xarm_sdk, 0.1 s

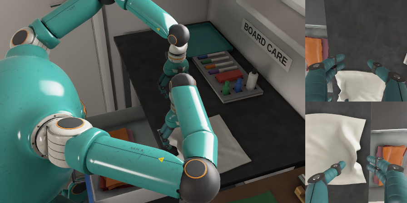R 419 -222 859, 0 0 -100, -99 17 1, 51, tips 0 -34 146, 12 33 146, -12 33 147. L 517 -33 890, -1 0 -100, 99 -17 -1, 54, tips 0 36 146, 12 -35 147, -12 -35 147. Base. Camera 56 -749 1622, 34 65 -68, 89 -46 -1
right.set_servo_cartesian([418.9, -222.5, 859.0, 179.7, 0.2, -99.7])
right.set_gripper_position(341)
right.move_thumb(0.0, -34.3, 145.8)
right.move_index(11.5, 33.4, 146.5)
right.move_middle(-11.5, 33.2, 146.6)
left.set_servo_cartesian([516.8, -32.6, 890.3, -179.2, 0.1, 80.3])
left.set_gripper_position(367)
left.move_thumb(0.0, 36.1, 145.8)
left.move_index(11.5, -35.4, 147.1)
left.move_middle(-11.5, -35.4, 146.9)
base.move(0.0, 0.0, 0.0)

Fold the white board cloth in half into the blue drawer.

right.set_servo_cartesian([418.4, -222.4, 866.3, 179.6, 0.2, -99.7])
right.set_gripper_position(372)
right.move_thumb(0.0, -36.1, 145.8)
right.move_index(11.5, 35.9, 146.5)
right.move_middle(-11.5, 35.7, 146.6)
left.set_gripper_position(371)
left.move_thumb(0.0, 35.7, 145.9)
left.move_index(11.5, -35.8, 147.1)
left.move_middle(-11.5, -35.7, 146.9)
